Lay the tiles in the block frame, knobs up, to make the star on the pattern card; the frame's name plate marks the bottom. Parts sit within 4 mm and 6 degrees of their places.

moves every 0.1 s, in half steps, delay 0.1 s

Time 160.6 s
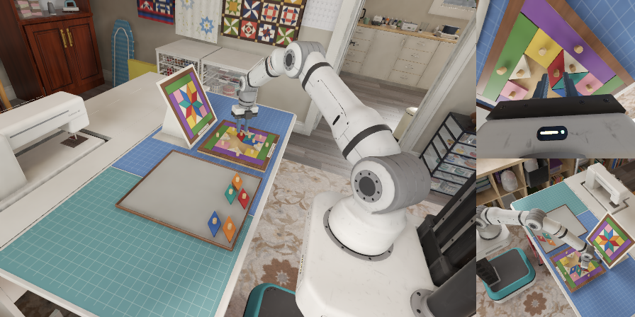C536 R525653514500600500591500542028e554546440

R495502420
R495504401
R493506391499500502500
R492508389
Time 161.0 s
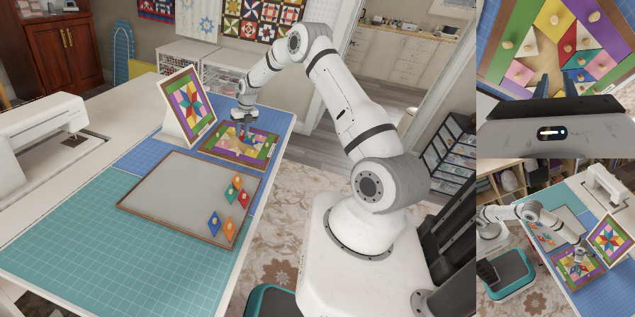C536 R524651497500600501591499542028e553532433

R492510389
R494510390
R494510390
R492510389
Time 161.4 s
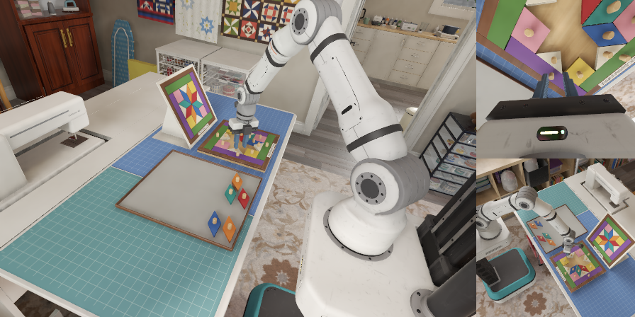C536 R522650473500600501591500542028e550519423

R492510389
R492510389
R492512389
R492514389
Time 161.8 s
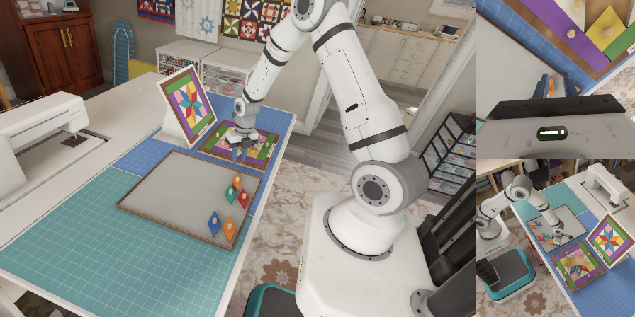C536 R520650449500600501591500542028e547510412

R494514390
R494514390
R492514389
R492516389
